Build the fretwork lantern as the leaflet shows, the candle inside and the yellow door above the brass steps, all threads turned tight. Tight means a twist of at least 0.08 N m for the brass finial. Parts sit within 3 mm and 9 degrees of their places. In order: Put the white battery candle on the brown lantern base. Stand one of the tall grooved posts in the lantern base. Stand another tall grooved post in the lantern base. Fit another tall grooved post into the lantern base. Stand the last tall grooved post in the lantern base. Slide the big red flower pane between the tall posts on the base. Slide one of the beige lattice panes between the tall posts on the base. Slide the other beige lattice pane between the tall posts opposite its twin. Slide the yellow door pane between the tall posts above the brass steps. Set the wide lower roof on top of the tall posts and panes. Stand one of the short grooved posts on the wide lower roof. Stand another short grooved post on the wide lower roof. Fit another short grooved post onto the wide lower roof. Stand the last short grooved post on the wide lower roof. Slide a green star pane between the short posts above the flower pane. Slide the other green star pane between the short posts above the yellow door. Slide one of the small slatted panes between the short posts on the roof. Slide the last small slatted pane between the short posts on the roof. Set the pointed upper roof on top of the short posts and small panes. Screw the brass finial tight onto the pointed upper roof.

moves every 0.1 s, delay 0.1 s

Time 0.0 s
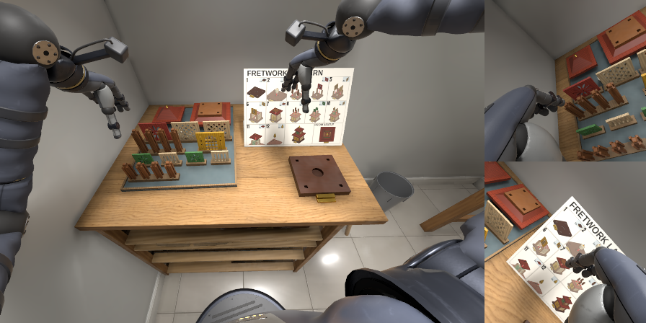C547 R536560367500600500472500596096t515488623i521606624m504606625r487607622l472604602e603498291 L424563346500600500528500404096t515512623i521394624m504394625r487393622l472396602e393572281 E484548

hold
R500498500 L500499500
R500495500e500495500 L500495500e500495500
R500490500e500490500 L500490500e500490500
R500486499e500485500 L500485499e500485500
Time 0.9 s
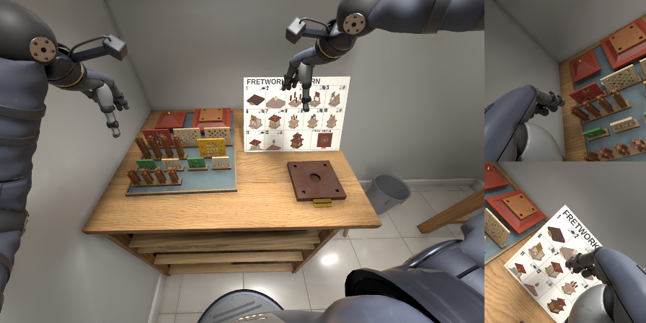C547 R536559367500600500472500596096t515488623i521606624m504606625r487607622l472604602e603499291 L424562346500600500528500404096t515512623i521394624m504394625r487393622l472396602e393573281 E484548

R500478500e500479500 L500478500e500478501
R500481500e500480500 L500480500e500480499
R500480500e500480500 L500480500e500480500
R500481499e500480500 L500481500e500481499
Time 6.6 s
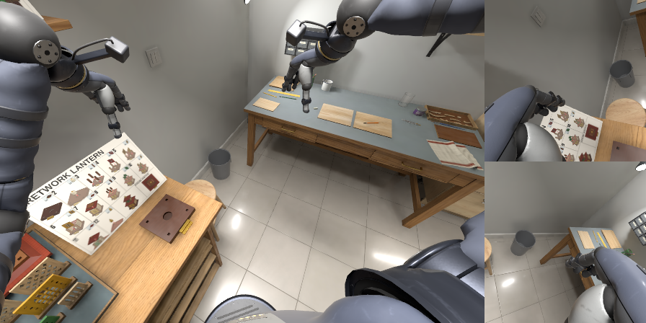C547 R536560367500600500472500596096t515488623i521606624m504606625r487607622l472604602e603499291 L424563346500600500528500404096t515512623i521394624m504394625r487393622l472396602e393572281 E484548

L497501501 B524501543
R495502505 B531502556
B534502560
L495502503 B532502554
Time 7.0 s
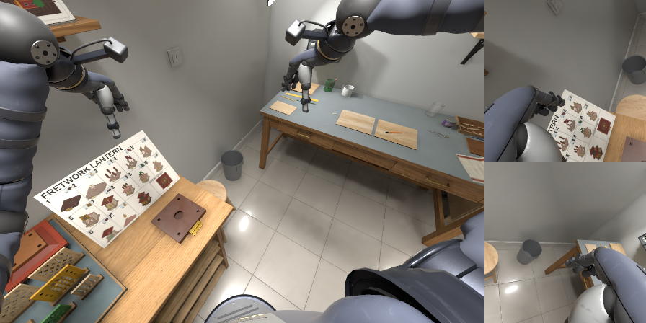C547 R535559367500600500472500596096t515488623i521606624m504606625r487607622l472604602e602498292 L423563346500600500528500404096t515512623i521394624m504394625r487393622l472396602e391572282 E484548

L499499498 B525501542
B515500525
L506496493
R507498493 L507496495
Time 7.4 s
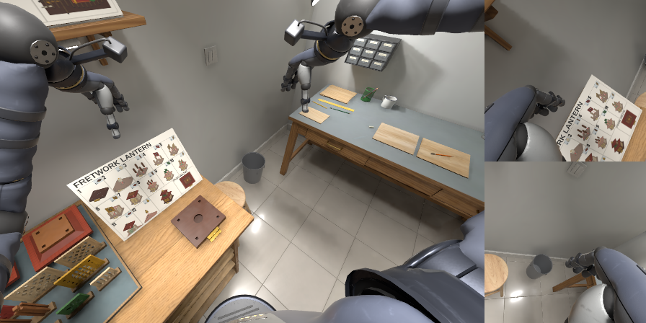C547 R536560366501600499472501596096t515488623i521606624m504606625r487607622l472604602e605498289 L424564345501600499528499404096t515512623i521394624m504394625r487393622l472396602e394572279 E484548

hold
hold
hold
R497501503 L497502502
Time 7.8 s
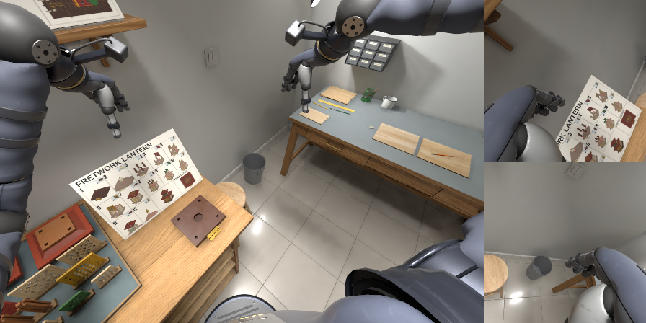C547 R536560367500600500472500596096t515488623i521606624m504606625r487607622l472604602e602498292 L424563346500600500528500404096t515512623i521394624m504394625r487393622l472396602e392572282 E484548

hold
hold
hold
hold
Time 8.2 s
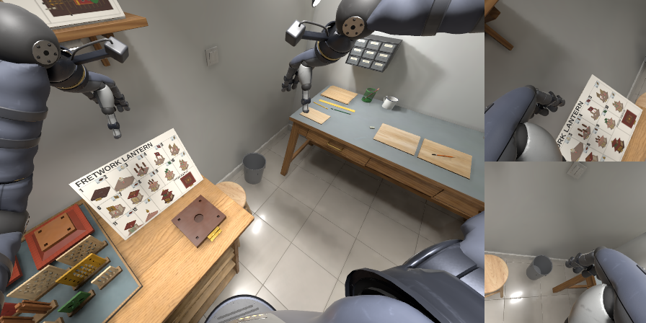C547 R536560367500600500472500596096t515488623i521606624m504606625r487607622l472604602e604498291 L424564346500600500528500404096t515512623i521394624m504394625r487393622l472396602e393572281 E484548

E506501
E527504
E559509
E593515
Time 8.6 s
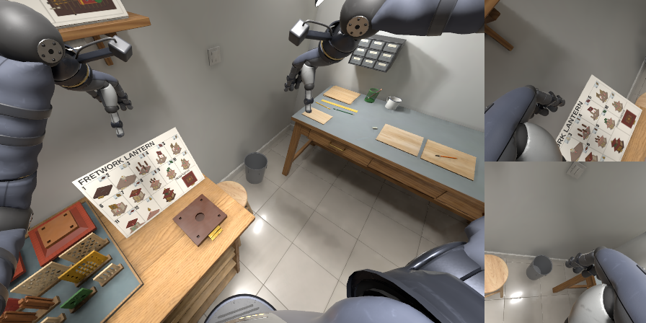C547 R540560365500600500475500597096t515488623i521606624m504606625r487607622l472604602e605498288 L427563348500600500525500403096t515512623i521394624m504394625r487393622l472396602e394572284 E486548

E619519
E631521
E629521
E610518
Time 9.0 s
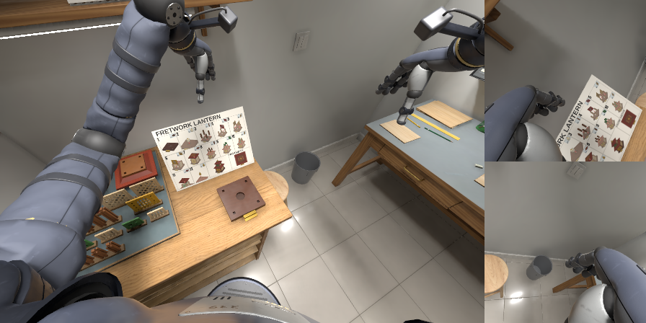C551 R594558336500600500519500598096t515488623i521606624m504606625r487607622l472604602e619497238 L485562369500600500481500402096t515512623i521394624m504394625r487393622l472396602e428571326 E511552

E579513
hold
hold
hold
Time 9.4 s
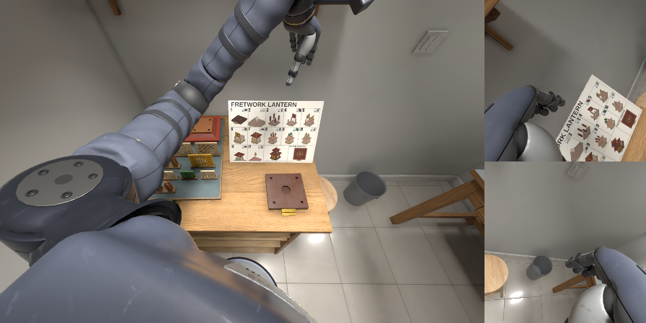C555 R627557293500600500556500583096t515488623i521606624m504606625r487607622l472604602e612496192 L539561365500600500445500417096t515512623i521394624m504394625r487393622l472396602e469570347 E534556

hold
hold
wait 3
Li501500500r500507501l500501501
Li502500500m501500500r500533498l502518507
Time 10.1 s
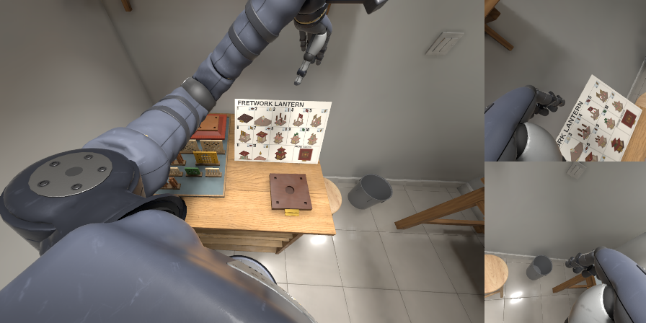C555 R628557290500600500557500582096t515488623i521606624m504606625r487607622l472604602e611496190 L542561365500600500443500418096t515512623i521394624m504394625r487393622l472396602e472570348 E535556

Lm502500500r502561474l505549500
Li502500500r502553453l507561474
Lr504528453l505541452
Lr502506474l503514463
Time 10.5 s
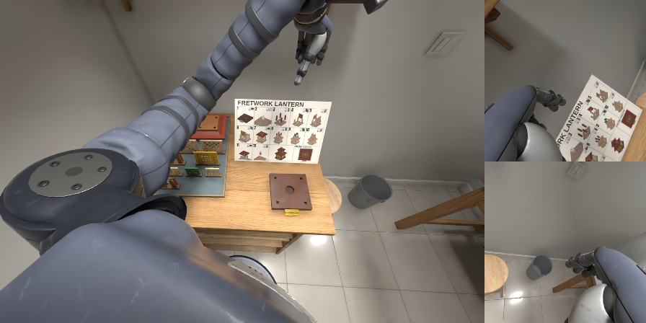C555 R628557290500600500557500582096t515488623i521606624m504606625r487607622l472604602e611496190 L542561365500600500443500418096t515512623i523395624m506394625r489455595l476448600e472570348 E535556

Lr500501492l500500482
Lr500499495l500499494
L497502501500499500500t500493501i500510501m500508500
L490507503500497501500t500488501i500515501m500512500e488501502
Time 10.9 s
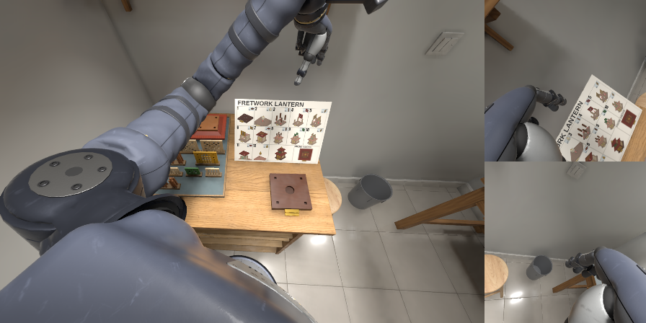C555 R628557290500600500557500582096t515488623i521606624m504606625r487607622l472604602e611496190 L542561365500600500443500418096t515512623i524395624m506394625r490460569l478461561e472570348 E535556

L481513506501494502500t500487501i500513500m500512500r500500499e474499504
L471519509501491503500t500488500i500511500m500512500e459494506
L463525512501489503500t500487500i500512500m500512500e447489505
L458528513500487503500t500488500i500512500m500512500e444489501
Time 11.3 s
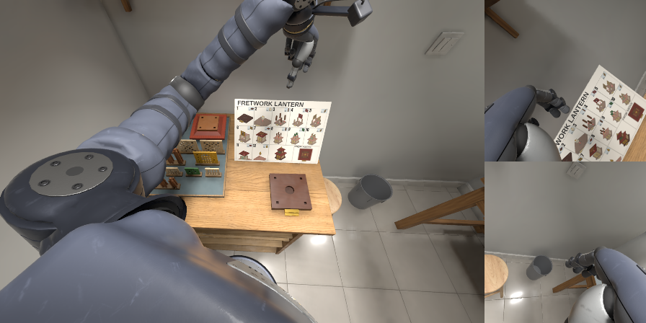C555 R628557290500600500557500582096t515488623i521606624m504606625r487607622l472604602e611496190 L534566367497600501450499414072t515497624i524412625m506409625r490460566l478461560e461569350 E535556

L457529514500486504500t500489500i500505500m500511500e446486498
L457531514500486504500t500497500i500504500m500505500e450484495
L457531514500487504500t500497500m500504500e456493491
L457530514500487504500t500500499i500501500m500501500e465500489
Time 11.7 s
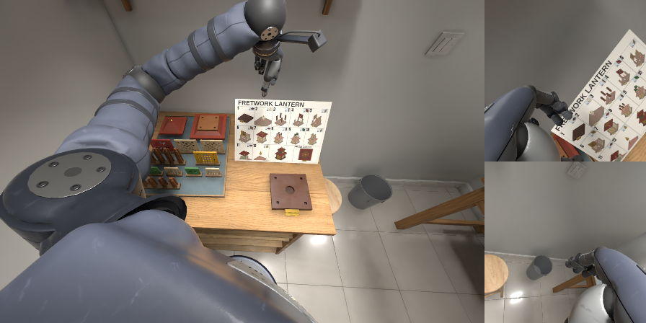C555 R628557290500600500557500582096t515488623i521606624m504606625r487607622l472604602e611496190 L516579373492600500468498405047t515485624i524422625m506422625r490460566l478461560e439563349 E535556

L457530514500486505500t500492499i499504499m500505499r500500498l501500499e467504488
L457531514500486505500t500499500i500501500m500501500r499500500l501500500e472503488
L457530514499486504500t500493500i500504500m500504500r500500499l500500499
L457530514499486504500t500502500i500498500m501498500r500500501l500500501
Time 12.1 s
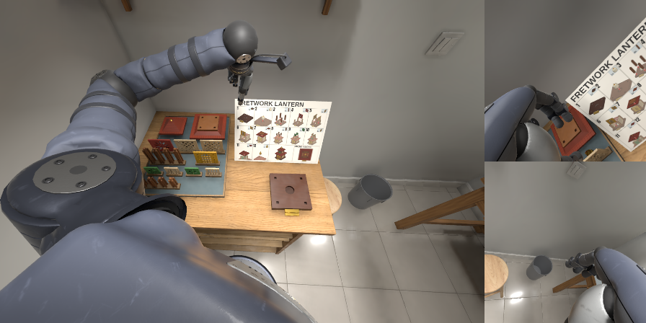C555 R628557290500600500557500582096t515488623i521606624m504606625r487607622l472604602e611496190 L497592379486599498488496401039t515480624i523426625m506426625r490460565l479461559e424564344 E535556

L457530514499486504500t500502500i500498500
L457531514499486504500m500498500
L457531515499486504500
L456531515498486504500
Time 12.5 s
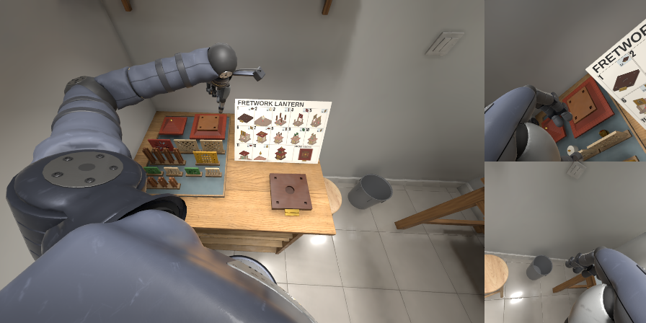C555 R628557290500600500557500582096t515488623i521606624m504606625r487607622l472604602e611496190 L478605385481598492510494401042t515482624i524424625m507424625r490460566l479461560e413564338 E535556

L456530515498486504500
L457530514498486504500
L457530514498486504500
L457531515498486504500
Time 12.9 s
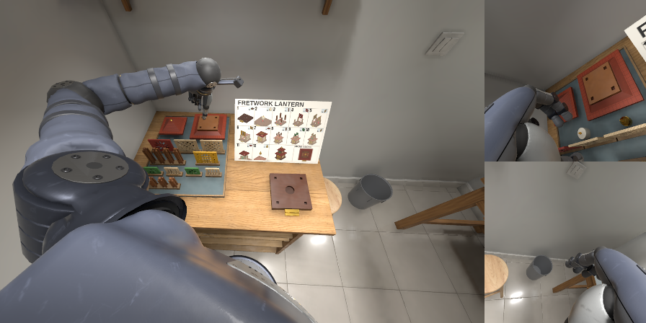C555 R628557290500600500557500582096t515488623i521606624m504606625r487607622l472604602e611496190 L459619391478596485531492405042t515482624i524424625m506424625r490460566l479461560e407564334 E535556

L456531515498486504500
L457531515498486503500
L457530514498486503500
L456530514497487503500
